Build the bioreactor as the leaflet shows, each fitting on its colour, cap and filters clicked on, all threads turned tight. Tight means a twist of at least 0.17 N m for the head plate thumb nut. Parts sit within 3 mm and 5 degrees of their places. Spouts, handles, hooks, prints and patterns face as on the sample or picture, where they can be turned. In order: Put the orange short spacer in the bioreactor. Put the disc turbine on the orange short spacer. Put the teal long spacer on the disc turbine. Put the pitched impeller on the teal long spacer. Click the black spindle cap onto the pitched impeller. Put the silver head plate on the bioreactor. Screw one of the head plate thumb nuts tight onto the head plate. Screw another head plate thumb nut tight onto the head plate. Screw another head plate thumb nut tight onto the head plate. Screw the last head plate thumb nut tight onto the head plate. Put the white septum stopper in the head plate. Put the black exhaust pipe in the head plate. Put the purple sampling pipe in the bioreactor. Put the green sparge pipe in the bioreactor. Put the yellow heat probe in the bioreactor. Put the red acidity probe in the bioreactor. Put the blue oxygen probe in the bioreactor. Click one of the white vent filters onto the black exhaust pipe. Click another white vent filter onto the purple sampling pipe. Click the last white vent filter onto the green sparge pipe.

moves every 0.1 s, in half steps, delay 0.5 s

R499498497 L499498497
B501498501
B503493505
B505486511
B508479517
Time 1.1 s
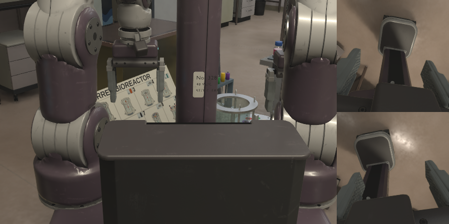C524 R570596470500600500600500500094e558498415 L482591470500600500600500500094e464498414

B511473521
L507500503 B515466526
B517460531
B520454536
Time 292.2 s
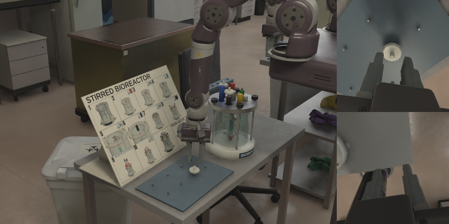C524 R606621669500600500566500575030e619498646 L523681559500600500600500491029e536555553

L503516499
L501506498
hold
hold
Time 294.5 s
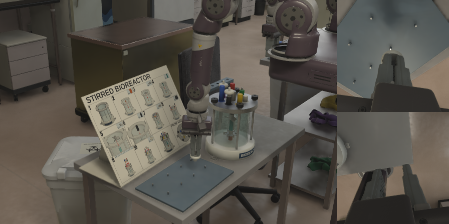C524 R606621669500600500566500575030e619499646 L524672559499600500600501491006e537546553

L544416553
L551426561
Re501500498 L556434565e544446524
Re502500496 L559444573e536452536
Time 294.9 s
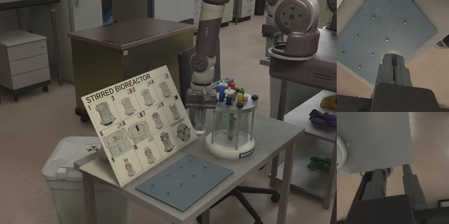C524 R606621669500600500566500575030e619499646 L527651564499600500600501491006e545526554

L562454577
L566464581
L568470582
L570478582
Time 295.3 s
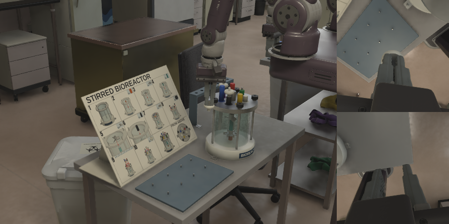C524 R606621669500600500566500575030e619499646 L536633574499600499600501491006e557512556

L570486582
L567494579
L561502574
L548514555
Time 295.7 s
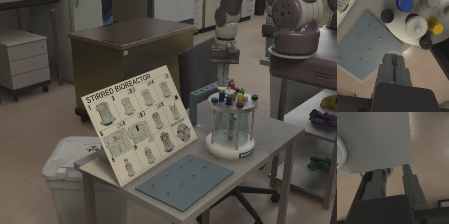C524 R606621669500600500566500575030e620499646 L548623590499600499600501491006e566504563

L531524534
L515522516
L507512503
L501504498
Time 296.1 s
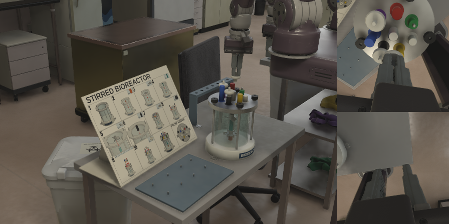C524 R606621669500600500566500575030e620499646 L562620606499600499600501491006e573504571

hold
hold
hold
hold
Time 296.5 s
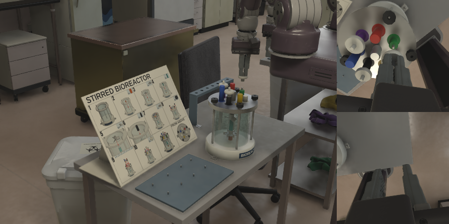C524 R606621669500600500566500575030e620499646 L568624615499600499600501491006e576509577

hold
hold
L500498496
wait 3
L500508496
L500518496
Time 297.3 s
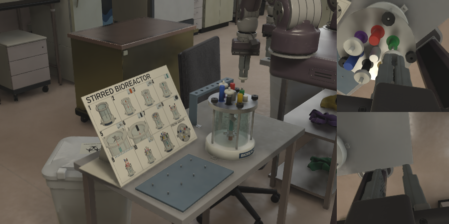C524 R606621669500600500566500575030e620499646 L569625615499600500600501491006e576509578

L500522496
L502522496
L502518496
L501514498
hold
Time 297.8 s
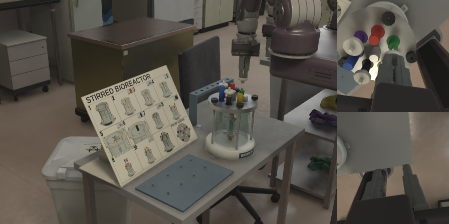C524 R606621669500600500566500575030e620499646 L568626615499600500600500491006e576510578

hold
hold
hold
L499504497
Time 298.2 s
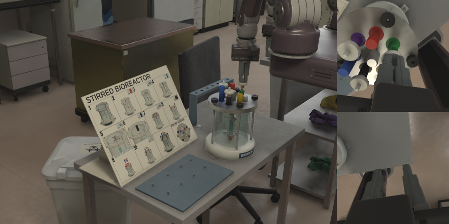C524 R606621669500600500566500575030e620499646 L569630615500600500600500491006e576513580

L500498496
L499494497
L501490498
L501490498
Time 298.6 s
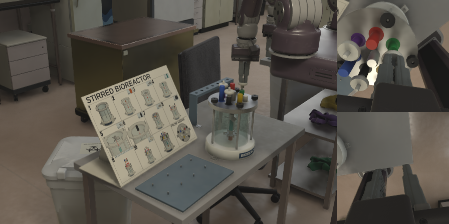C524 R606621669500600500566500575030e620499646 L569630615499600500600501491006e576513580

L502496501
L500504500
L501508498
L499510497
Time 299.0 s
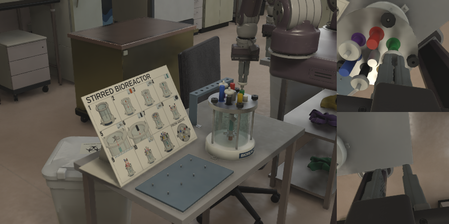C524 R606621669500600500566500575030e620499646 L568630615500600500600500491006e576512580

L501510498
hold
hold
L500498496
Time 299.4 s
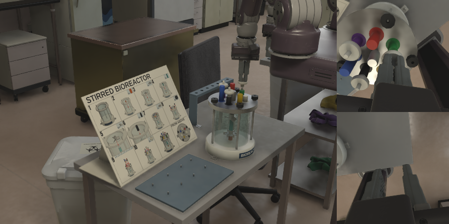C524 R606621669500600500566500575030e620499646 L568630615499600499600500491006e576512580

hold
hold
hold
L501506498
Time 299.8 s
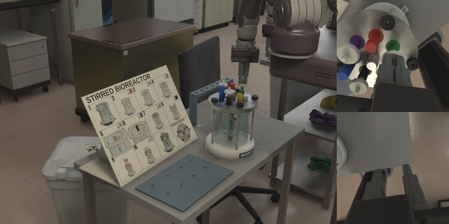C524 R606621669500600500566500575030e620499646 L569631615499600500600501491006e576514581

L502512496
L501516494
L501520494
L501526492
L502530490
L501530489
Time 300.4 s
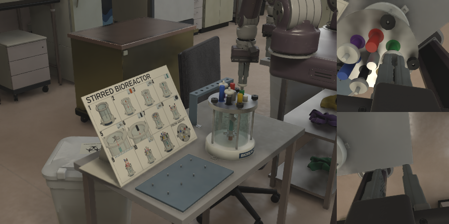C524 R606621669500600500566500575030e620499646 L568632615499600500600500491006e575514581

hold
hold
L502532490
hold
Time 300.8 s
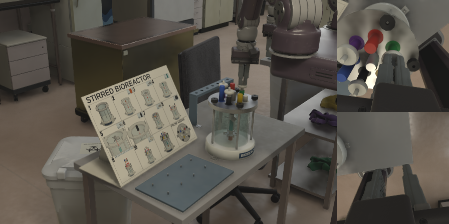C524 R606621669500600500566500575030e620499646 L569633615499600500600501491006e575515582

hold
hold
hold
L501526492
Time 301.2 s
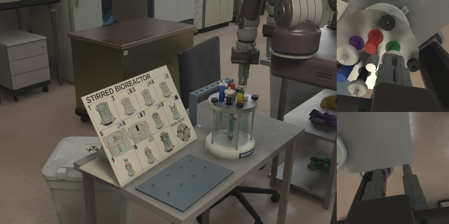C524 R606621669500600500566500575030e619499646 L569633615499600501600501491006e575515582

L501516494
L500508496
L499502497499500497510
L499500497501500498508
L502500496500500500500
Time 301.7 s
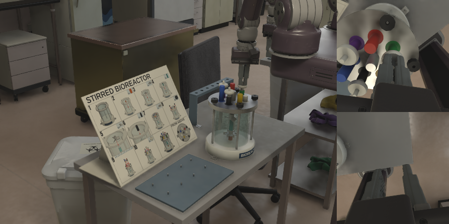C524 R606621668500600500566500575030e620499646 L569633615499600501600501491006e575515582

L502500496
hold
hold
L501488498
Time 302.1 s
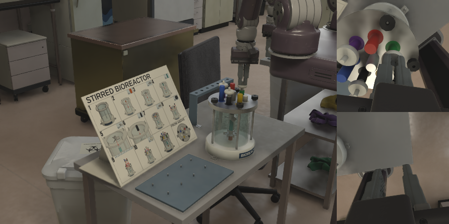C524 R606621669500600500566500575030e620499646 L568633615500600500600500491016e575515581

L500472496
L497448492500496500500
L491428485500488500516
L480420471500478500500
L466424454500470500500
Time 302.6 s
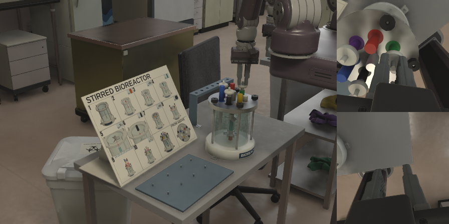C524 R606621669500600500566500575030e620499646 L568633615500600500600500491014e575515582

L454438437500464500500
L446454425498462499500
L442468421498462499500
L441478418499462502500
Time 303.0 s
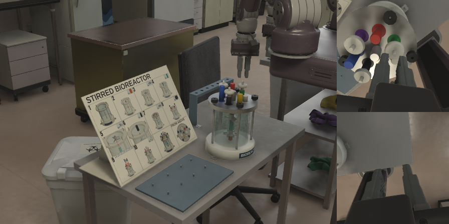C524 R606621669500600500566500575030e620499646 L568623614500600500600500494014e576507576

L442486421499468502500
L448492426497474501500
L457496439497482501500
L468498455
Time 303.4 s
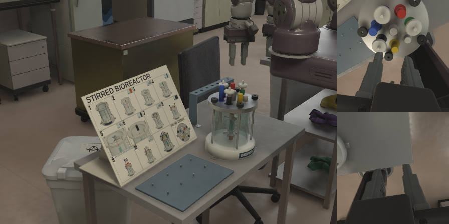C524 R606621669500600500566500575030e620499646 L559610603500600501598500518030e573497563

L480500471
L490500484
hold
hold
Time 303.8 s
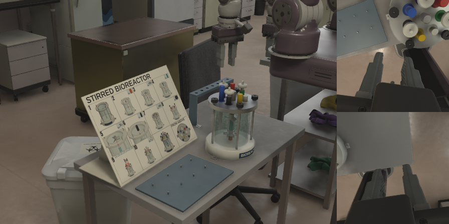C524 R606621669500600500566500575030e620499646 L547607587501600501592499540030e570493553

L501498498500498500500
hold
hold
hold
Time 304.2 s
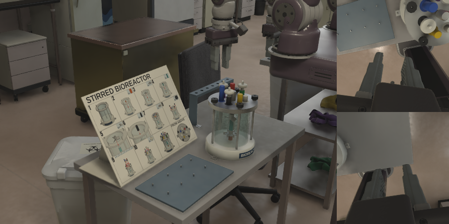C524 R606621669500600500566500575030e620499646 L543607581500600500590500543030e569492551

hold
hold
hold
hold
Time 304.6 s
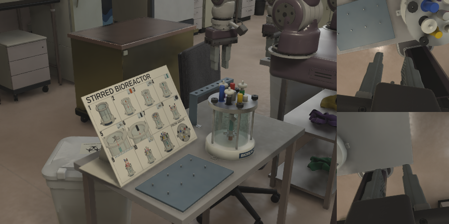C524 R606621669500600500566500576030e620499646 L542607581500600500590500544030e569492551

hold
hold
hold
hold
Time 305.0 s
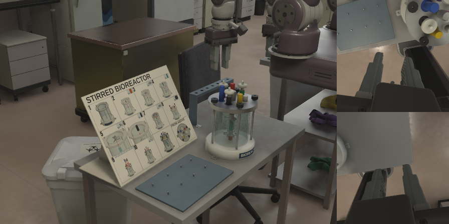C524 R606621669500600500566500575030e620499646 L542607581500600500590500544030e569492551

hold
hold
hold
hold
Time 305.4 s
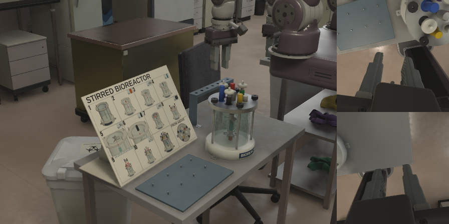C524 R606621669500600500566500575030e620499646 L542607581500600500590500544030e569492551

done
